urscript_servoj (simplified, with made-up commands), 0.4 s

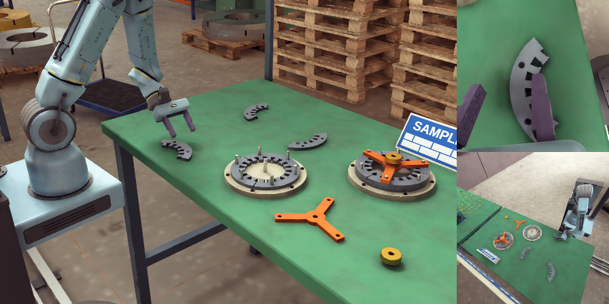R joints 13 30 25 140 -91 73 -31, 371 -92 62, -7 -73 -68, -100 10 0, 53. Torso joints 498. Base. Camera -343 -1116 636, 59 66 -46, 74 -68 -2
servoj([0.2204, 0.5189, 0.4402, 2.4462, -1.5813, 1.2815, -0.5329])
rq_move(66)
set_torso([0.498])
set_base([0.000, 0.000, 0.0000])

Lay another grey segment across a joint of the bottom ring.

servoj([0.2016, 0.5262, 0.4569, 2.4436, -1.5354, 1.2970, -0.5179])
